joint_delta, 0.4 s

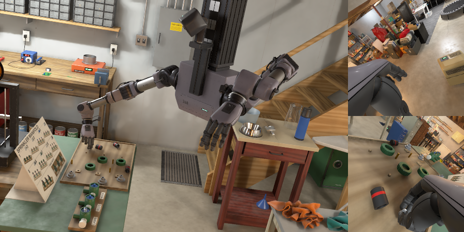R joints -10 58 40 112 -76 -123, 177 -654 31, 0 0 -100, 50 87 0, 9, tips 15 34 124, 21 58 125, 5 58 125, -11 40 61, -27 38 56. L joints -23 143 74 -26 44 166, 593 425 634, 0 0 -100, -100 0 0, 96, tips 15 12 123, 26 -105 124, 5 -106 125, -16 -106 122, -40 -102 103. Torso joints 792. Base. Camera 1642 995 1148, -76 -54 -36, -62 77 16

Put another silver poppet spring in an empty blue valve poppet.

R316584840581697699491t501509497i500494498m500497498r500501496l500501497 B500500500
